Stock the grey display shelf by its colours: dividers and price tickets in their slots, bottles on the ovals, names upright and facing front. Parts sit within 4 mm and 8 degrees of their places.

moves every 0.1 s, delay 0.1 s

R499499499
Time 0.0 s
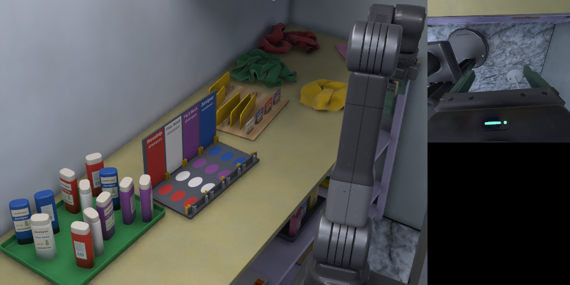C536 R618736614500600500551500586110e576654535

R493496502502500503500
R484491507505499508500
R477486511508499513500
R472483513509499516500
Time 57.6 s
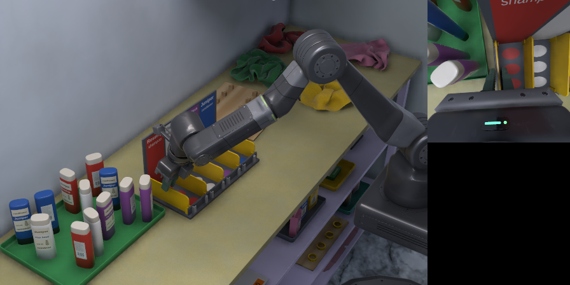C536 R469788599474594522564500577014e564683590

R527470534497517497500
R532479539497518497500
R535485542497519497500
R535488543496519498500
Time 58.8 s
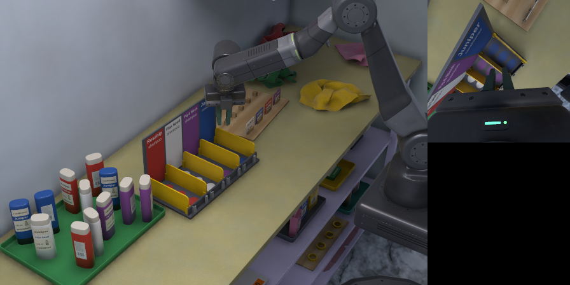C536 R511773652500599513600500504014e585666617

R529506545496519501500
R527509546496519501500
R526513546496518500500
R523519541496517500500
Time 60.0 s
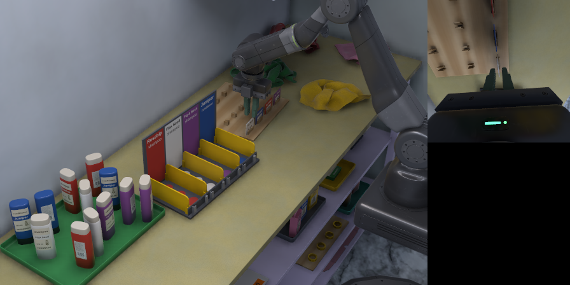C536 R530791686500600500587500450014e583673638

hold
hold
R500499499
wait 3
R500507499
R500515500
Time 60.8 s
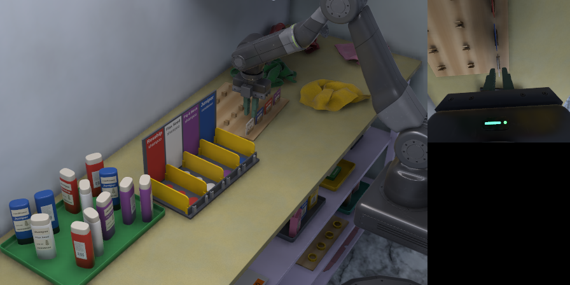C536 R530791686500600500587500451014e582673638

R500518500
R501517500
R501511499
R501505500
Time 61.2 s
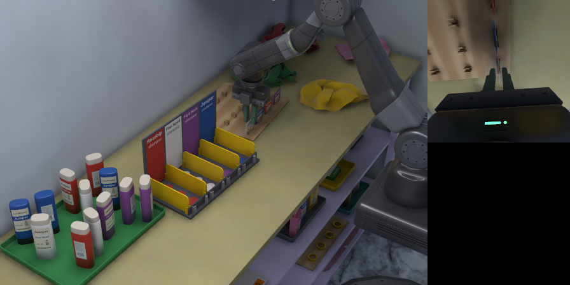C536 R530799686500600500587500451014e579676640

hold
hold
R501499499500500500486
hold
hold
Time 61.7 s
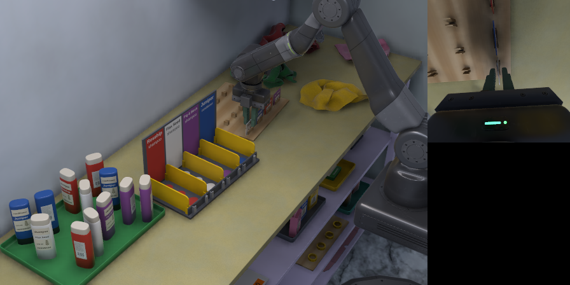C536 R530799686500600500587500451014e579676640

hold
hold
hold
hold
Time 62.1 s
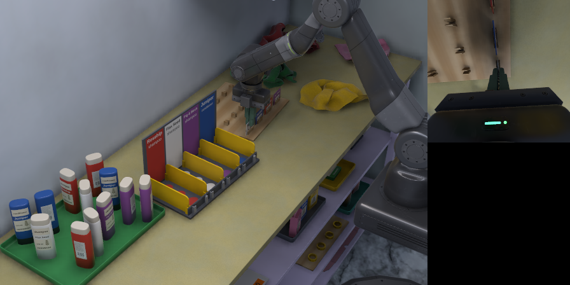C536 R530799686500600500587500451002e579676640

hold
R500489500
R500477498
R500466490
R498461480500501500500
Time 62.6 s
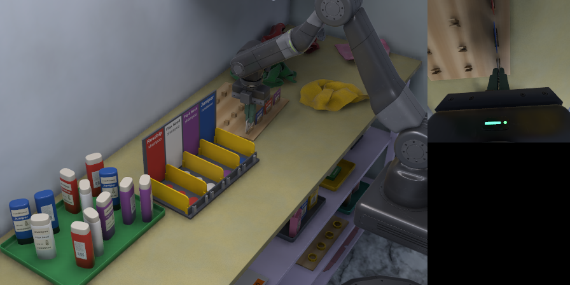C536 R529795686500600500587500451002e581674639

R495466466500502500500
R492474455500502500500
R489480450500503500500
R488484449500503500500
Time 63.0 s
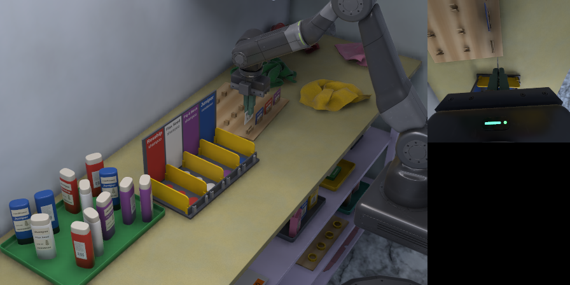C536 R526779669500600501585500448002e589666625

R485489449499503500500
R482493449499503500500
R480496450
R480497450500502500500
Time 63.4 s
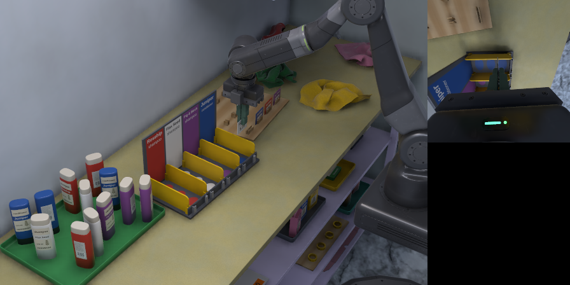C536 R519775647500600501583500444002e589664615

R479498450500503500500
R478500450499503500500
R479504451499503500500
R480509454499503501500
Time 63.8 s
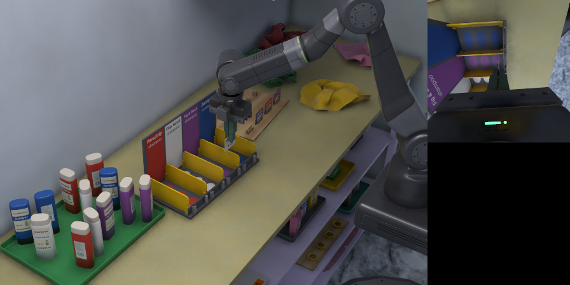C536 R509775624501600500581499441002e584667606

R483520461
R487529470500501500500
R493528483
R498520495
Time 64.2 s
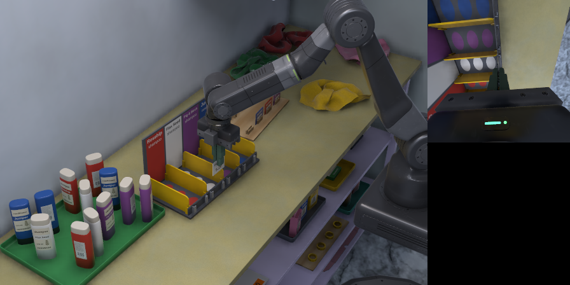C536 R502785609501600501579499439002e575673600

R501510500
hold
hold
hold
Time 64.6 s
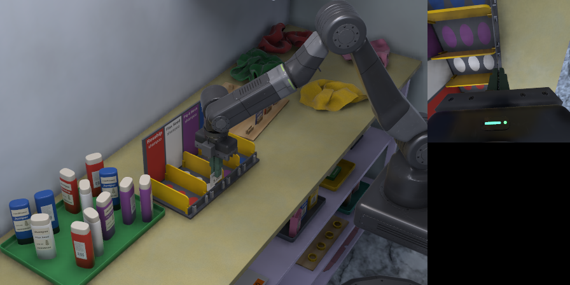C536 R502789608501600500579500439002e574674600

hold
hold
R502499501
hold
R502499501
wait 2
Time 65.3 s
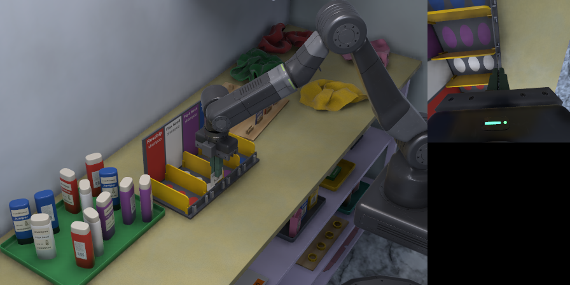C536 R502789608501600500579500439002e574673600

R501501500499500500500
R502503500
R502505501
R501507501
R501510500
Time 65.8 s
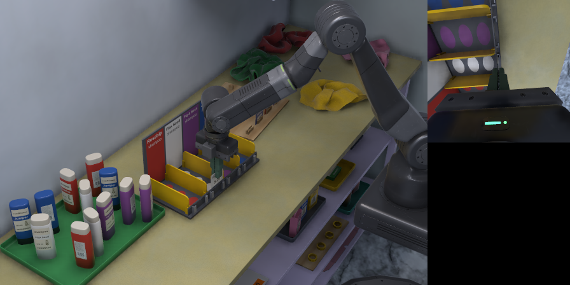C536 R502791608501600499579499439002e573674600

R501512500
R502512500
R502511500
R501508500
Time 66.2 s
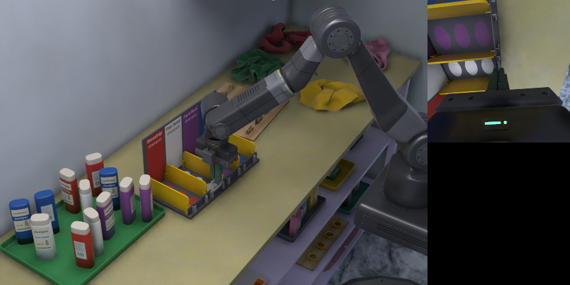C536 R502797608501600500579499439002e570677600

R501504500
hold
hold
R501500501500501500511
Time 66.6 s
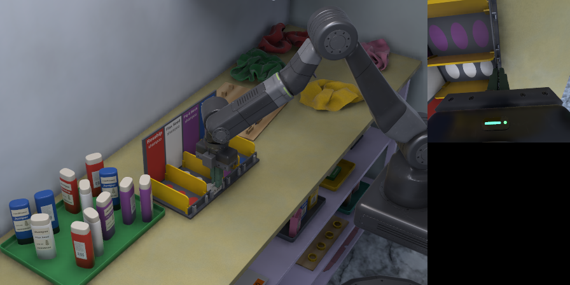C536 R502798608501600499579499439002e569677600

hold
R501500500500500500500
hold
hold
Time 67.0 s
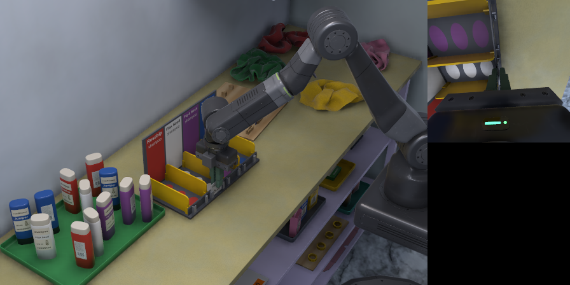C536 R502799608501600499579499438013e569677600

hold
R501493501
R501483501
R504474506500500500503
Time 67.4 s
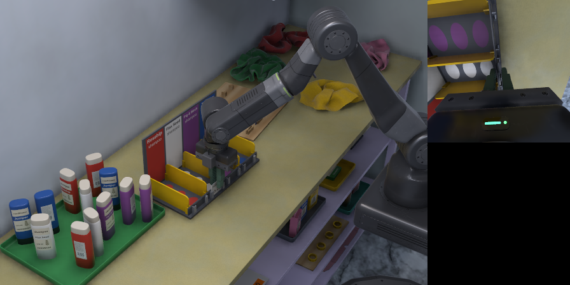C536 R502797609501600499579499438013e571676600

R508468516500499500500
R512469530500498500500
R516477541500498500500
R519485547500498500500
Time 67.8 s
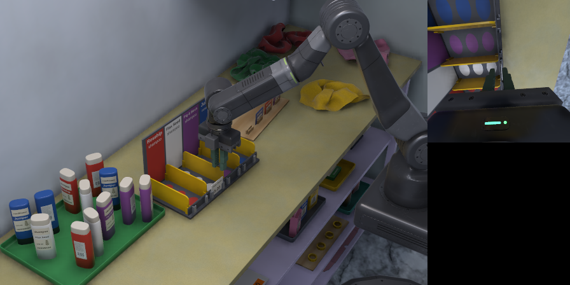C536 R505784618501600499580499440016e579670606

R521490549500498500500
R522492549500498500500
R522494549501498500500
R523496548501498500500
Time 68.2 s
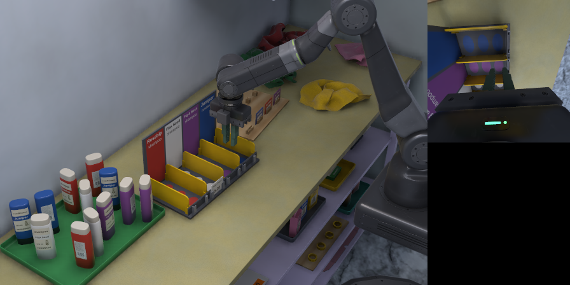C536 R514780639501600499582499442016e585667615

R523499548500498500500
R522500549500498500500
R521501550501497500500
R520502550
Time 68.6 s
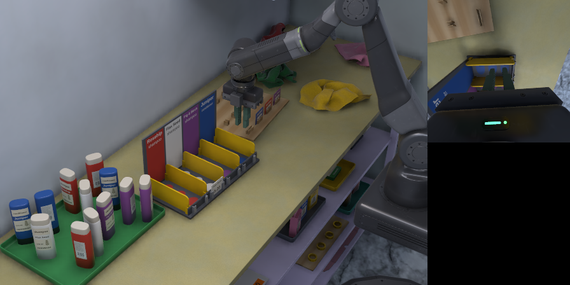C536 R524780661500600499584499445016e588666625

R519502549501498500500
R519503549500498500500
R520505549500498500500
R518509547501498500500
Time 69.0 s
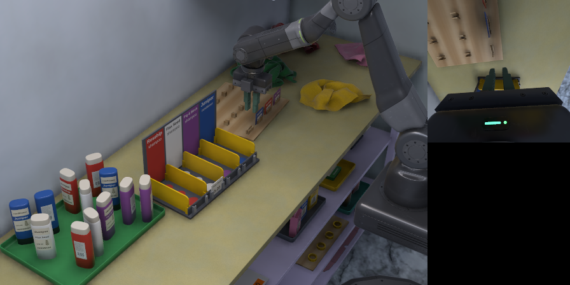C536 R532782683500600499585499448016e588669636

R517514543501498500500
R513517533
R508517518
R503512506
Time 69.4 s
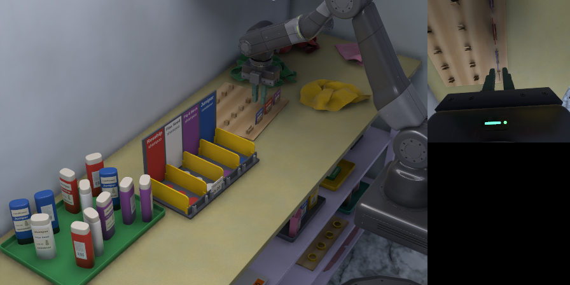C536 R538788700500600499587499450016e586674645

hold
hold
R500499499
hold
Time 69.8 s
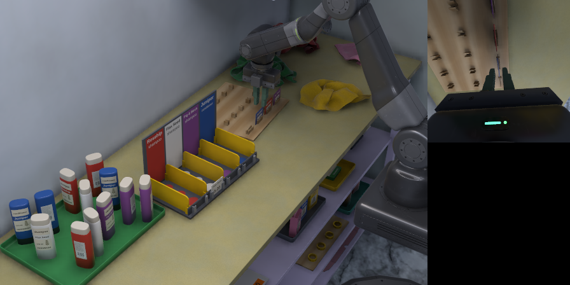C536 R538790701500600500587500450016e586674646

hold
hold
R500500499
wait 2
R501499499
hold
R501500499
R501507499
R501514500500499500500
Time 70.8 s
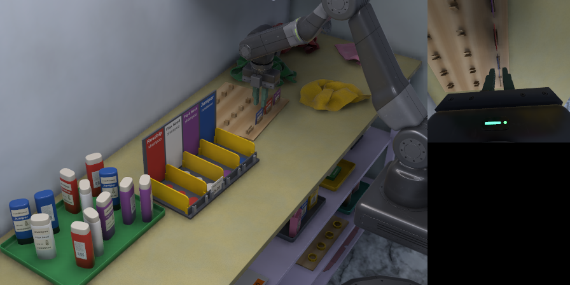C536 R538791701500600500587500450016e585675646

R500518500
R501517499
R501511499
R501504500
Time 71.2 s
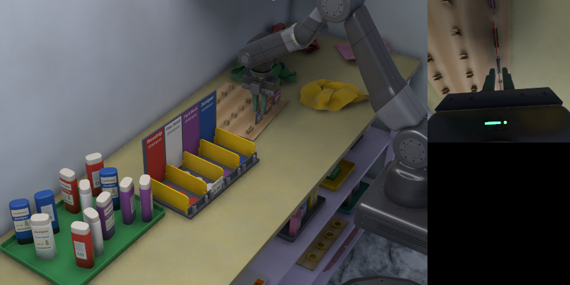C536 R538799701501600500587499451016e582678648

R501501500
hold
hold
R500499499500500501484
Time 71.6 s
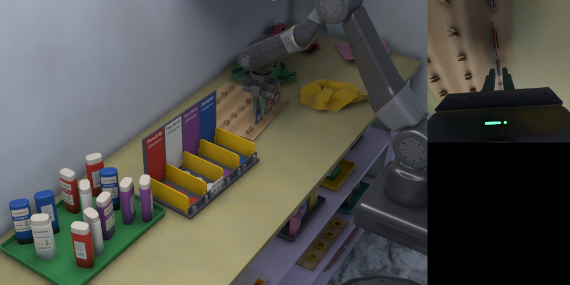C536 R538799701500600500587500451016e582678649

hold
hold
hold
hold
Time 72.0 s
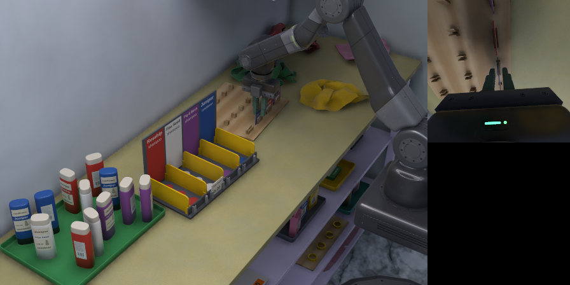C536 R538799701500600500587500451001e582678649

hold
hold
hold
R501490499
R500480498
